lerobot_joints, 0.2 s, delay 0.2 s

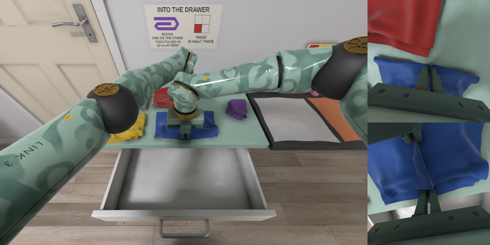R joints 116 9 -112 91 -107 82 -125, 532 -7 774, 5 -1 -100, 0 -100 1, 8. L joints 102 -15 -96 18 -117 107 -1, 653 -5 775, -10 -2 -99, 0 -100 2, 8. Torso joints 165. Base. Head 0 49. Camera 227 0 1193, 66 0 -75, 0 -100 0
{"right_j1.pos": 116.4, "right_j2.pos": 9.1, "right_j3.pos": -112.2, "right_j4.pos": 90.6, "right_j5.pos": -107.3, "right_j6.pos": 81.9, "right_j7.pos": -124.5, "right_grip.pos": 7, "left_j1.pos": 102.3, "left_j2.pos": -15.1, "left_j3.pos": -96.3, "left_j4.pos": 18.4, "left_j5.pos": -116.9, "left_j6.pos": 106.9, "left_j7.pos": -0.5, "left_grip.pos": 8, "t1.pos": 165.0, "forward.pos": 0.0, "left.pos": 0.0, "turn_left.pos": 0.0, "pan.pos": -0.1, "tilt.pos": 48.7}

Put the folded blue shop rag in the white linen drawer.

{"right_j1.pos": 117.8, "right_j2.pos": 9.5, "right_j3.pos": -111.7, "right_j4.pos": 91.4, "right_j5.pos": -106.6, "right_j6.pos": 82.9, "right_j7.pos": -124.4, "right_grip.pos": 6, "left_j1.pos": 103.6, "left_j2.pos": -12.9, "left_j3.pos": -96.0, "left_j4.pos": 22.8, "left_j5.pos": -116.6, "left_j6.pos": 107.8, "left_j7.pos": 0.6, "left_grip.pos": 7, "t1.pos": 164.6, "forward.pos": -0.1, "left.pos": 0.0, "turn_left.pos": 0.0, "pan.pos": -0.1, "tilt.pos": 48.7}
